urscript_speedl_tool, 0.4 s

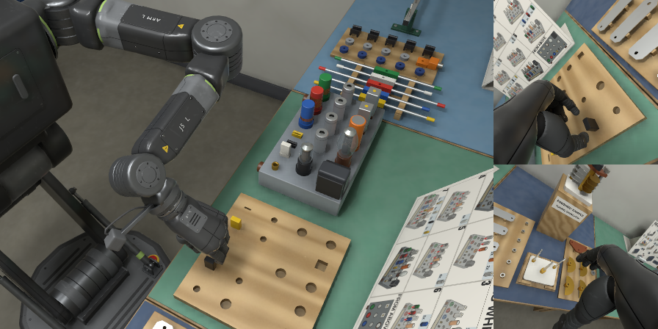R -329 560 99, 0 100 0, 72 0 -70, 96, tips 15 -12 123, 21 106 124, 4 106 125, -13 107 122, -28 104 102. L -78 752 409, 7 99 15, -88 -1 47, 18, tips 15 -24 124, 16 -69 125, 6 -44 74, -10 -41 66, -21 -39 60. Base. Camera 807, 0 77 64, 100 1 0

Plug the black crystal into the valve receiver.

speedl(in_tool([0.000, 0.000, 0.000, 0.00, 0.00, 0.00]), a=5) # right
rq_move(0) # right
set_thumb([0.000, 0.000, 0.000]) # right
set_index([0.000, 0.000, 0.000]) # right
set_middle([0.000, 0.000, 0.000]) # right
set_ring([0.000, 0.000, 0.000]) # right
set_little([0.000, 0.000, 0.000]) # right
speedl(in_tool([0.010, -0.002, 0.050, 0.00, 0.00, 0.00]), a=5) # left
rq_move(209) # left
set_thumb([0.000, 0.000, 0.000]) # left
set_index([0.000, 0.000, 0.000]) # left
set_middle([0.000, 0.000, 0.000]) # left
set_ring([0.000, 0.000, 0.000]) # left
set_little([0.000, 0.000, 0.000]) # left
set_base([0.000, 0.000, 0.000])
